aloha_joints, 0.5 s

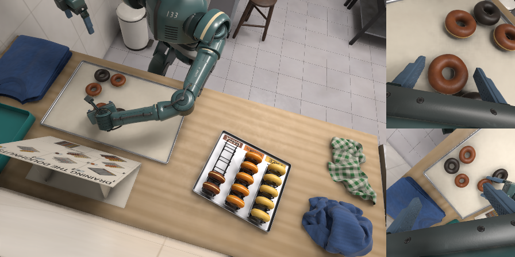R joints 140 42 -109 104 -51 97 -121, 377 -176 1107, 0 0 -100, 0 100 0, 110. L joints 76 18 -88 60 127 -68 99, 519 -24 820, -26 -69 -67, -94 35 0, 86. Torso joints 306. Base. Camera 701 555 1738, -37 -19 -91, -62 78 9
[1.329, 0.316, -1.539, 1.051, 2.222, -1.186, 1.728, 0.79, 2.444, 0.729, -1.896, 1.821, -0.891, 1.700, -2.114, 1.00, 0.306, 0.000, 0.000, 0.000]

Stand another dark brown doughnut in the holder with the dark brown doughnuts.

[1.297, 0.305, -1.537, 1.028, 2.207, -1.170, 1.696, 0.63, 2.445, 0.729, -1.896, 1.821, -0.891, 1.700, -2.113, 1.00, 0.306, 0.000, 0.000, 0.000]
